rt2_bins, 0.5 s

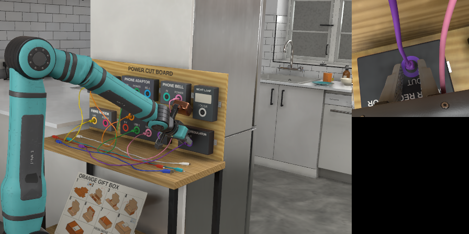R 767 13 72, 82 13 -57, -15 99 0, 24. Camera -526 -1259 545, 68 70 -20, 72 -69 4

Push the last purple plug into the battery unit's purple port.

0 80 123 158 127 134 137 199
